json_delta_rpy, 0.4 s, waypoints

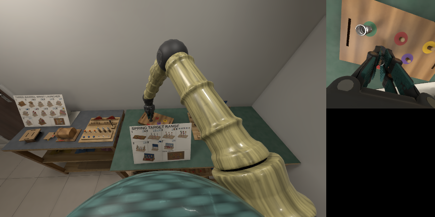R 795 59 889, 0 0 -100, -46 -89 0, 10. Base. Camera 131 -6 1665, 70 -5 -71, -8 -100 0

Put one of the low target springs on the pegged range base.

{"arm": {"position": {"x": -0.3, "y": -0.2, "z": -3.7}, "grip": 0.00}, "base": {"forward": -0.1, "left": 0.0, "turn_left": 0.0}}
